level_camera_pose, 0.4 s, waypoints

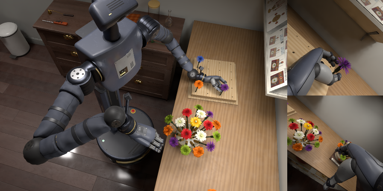R 1 838 318, 0 100 -1, 98 0 -20, 96, tips 15 -12 123, 21 106 124, 4 106 125, -13 107 122, -28 104 102. L 506 1174 791, 49 16 -86, -87 4 -49, 26, tips 15 -26 124, 24 -67 125, 6 -68 125, -10 -40 66, -21 -39 59. Base. Camera 2076, -1 84 54, 100 1 0
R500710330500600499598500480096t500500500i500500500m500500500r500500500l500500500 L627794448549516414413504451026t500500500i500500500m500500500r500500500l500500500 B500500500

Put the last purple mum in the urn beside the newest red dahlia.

L626794448549516414413504451011t500492500i500509500m500509500l500499499
